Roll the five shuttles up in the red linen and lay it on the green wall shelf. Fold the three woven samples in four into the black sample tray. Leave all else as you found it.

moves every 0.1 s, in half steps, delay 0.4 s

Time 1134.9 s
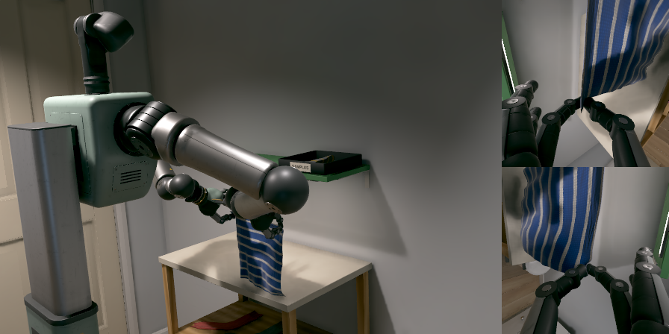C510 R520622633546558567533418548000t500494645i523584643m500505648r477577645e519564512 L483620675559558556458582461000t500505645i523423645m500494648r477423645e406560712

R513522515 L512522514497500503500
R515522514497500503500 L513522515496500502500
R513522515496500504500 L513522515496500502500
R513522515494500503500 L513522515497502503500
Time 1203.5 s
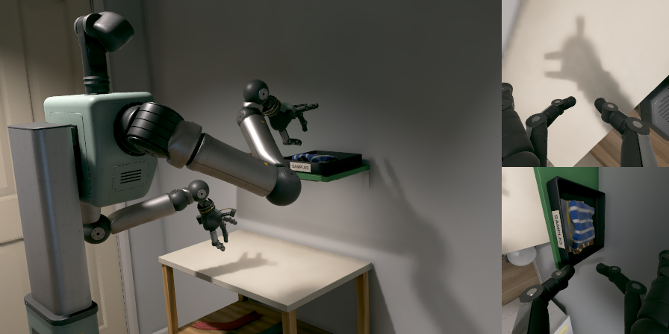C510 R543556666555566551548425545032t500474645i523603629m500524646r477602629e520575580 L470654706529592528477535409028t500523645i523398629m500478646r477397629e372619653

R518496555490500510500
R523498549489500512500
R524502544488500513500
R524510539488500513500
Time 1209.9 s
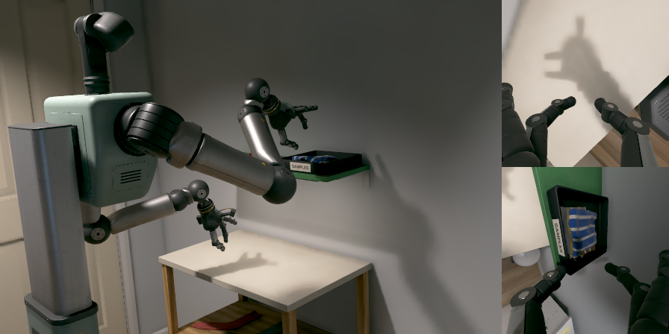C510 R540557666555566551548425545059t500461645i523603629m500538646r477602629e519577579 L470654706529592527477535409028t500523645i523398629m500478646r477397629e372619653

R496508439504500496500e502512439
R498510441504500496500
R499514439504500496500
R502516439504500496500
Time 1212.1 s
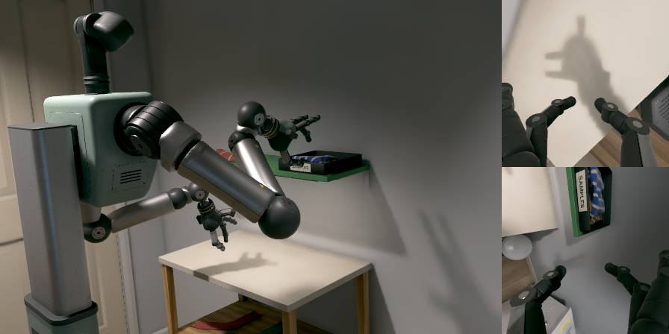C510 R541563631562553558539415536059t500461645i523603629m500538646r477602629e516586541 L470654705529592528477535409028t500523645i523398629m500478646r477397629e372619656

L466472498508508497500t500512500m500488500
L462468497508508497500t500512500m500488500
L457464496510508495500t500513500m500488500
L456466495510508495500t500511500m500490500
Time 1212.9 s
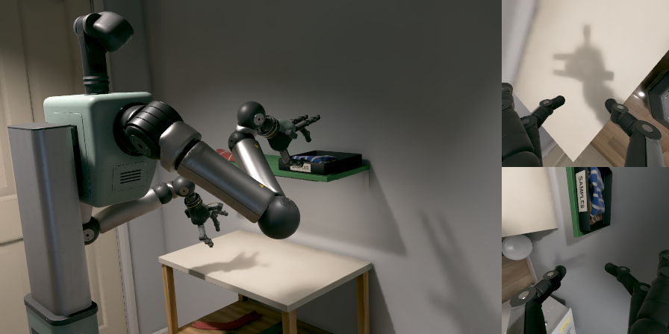C510 R541563631562553558539415536059t500461645i523603629m500538646r477602629e516586541 L460644705536587534471545415069t500543645i523398629m500457647r477397629e360619650

L454470493511504497500
L453470492510504495500e470494464
L454472490508506497500e481496447
L454472488508506497500e474492449
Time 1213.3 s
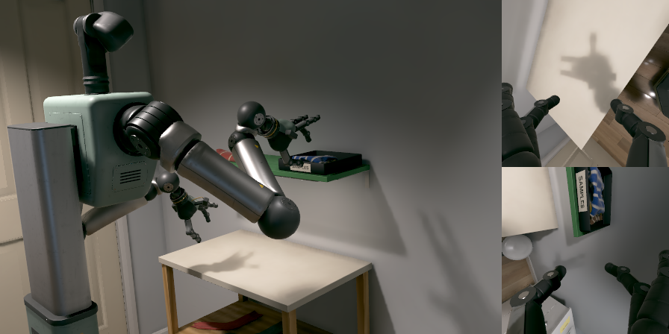C510 R541563631562553558539415536059t500461645i523603629m500538646r477602629e516586541 L450637703541583538468552421079t500549645i523398629m500452647r477397629e351618643

L456472489510504495500e474488449
L459476492507504496500e488494440
L469480493507504496500e499494460
L486484495504504496500e487500537
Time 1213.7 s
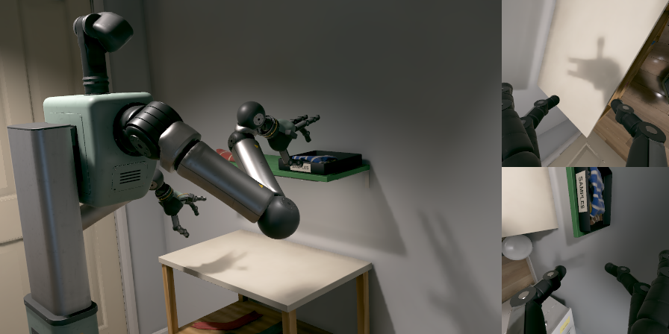C510 R541563631562553558539415536059t500461645i523603629m500538646r477602629e516586541 L440631702545579542466559427080t500549645i523398629m500452647r477397629e343616634

L487492499503502500500e475500597
L486502503e482498579
L490506502e494498533
Le502500507
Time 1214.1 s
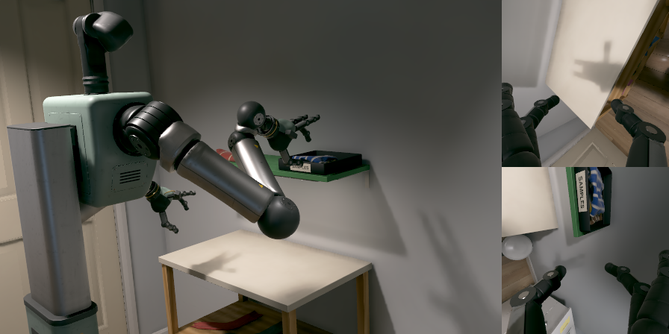C510 R541563631562553558539415536059t500461645i523603629m500538646r477602629e516587541 L433626699549575545466564431080t500549645i523398629m500452647r477397629e340615630

hold
hold
hold
hold
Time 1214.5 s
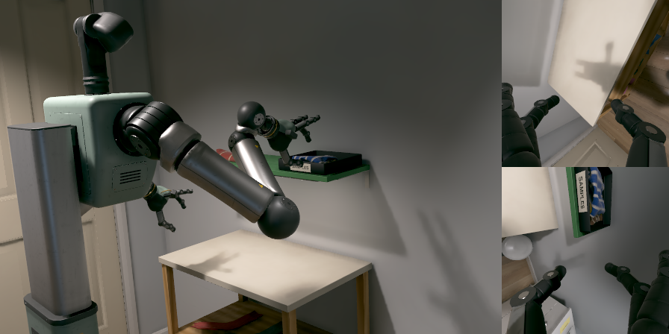C510 R540563632562553558539415536059t500461645i523603629m500538646r477602629e517587541 L431626700549575545465564432080t500549645i523398629m500452647r477397629e337615639

hold
hold
hold
hold
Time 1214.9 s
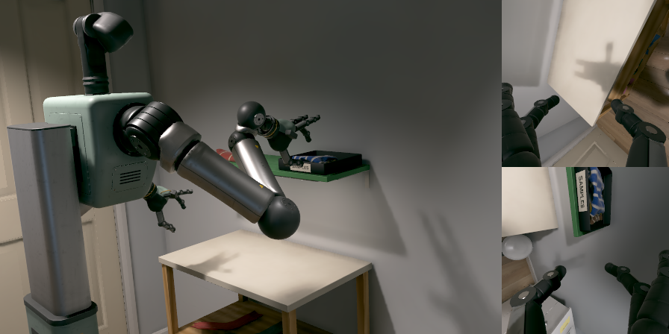C510 R541563631562553558539415536059t500461645i523603629m500538646r477602629e516587541 L431626700549575545465564432080t500549645i523398629m500452647r477397629e337615640

hold
hold
hold
hold
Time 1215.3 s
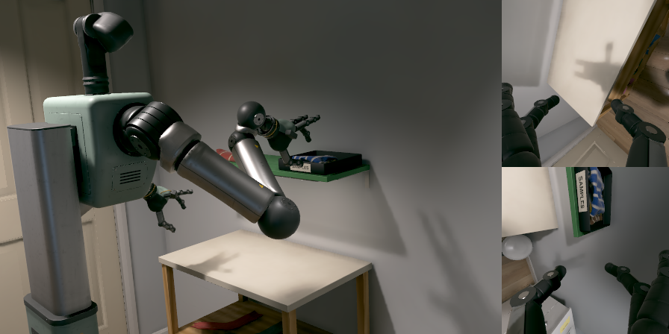C510 R541563631562553558539415536059t500461645i523603629m500538646r477602629e517587541 L431626700549575545465564432080t500549645i523398629m500452647r477397629e337615640

hold
hold
hold
hold
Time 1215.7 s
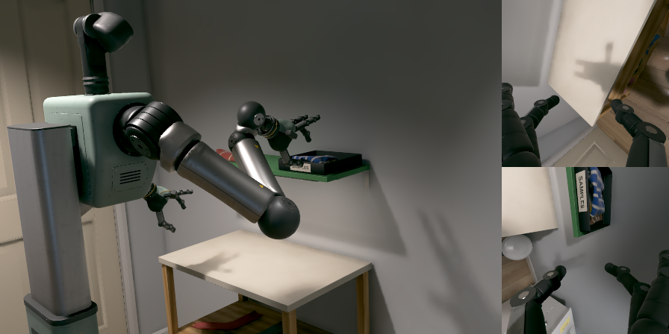C510 R541563631562553558539415536059t500461645i523603629m500538646r477602629e517587541 L431626700549575545465564432080t500549645i523398629m500452647r477397629e337615640

done
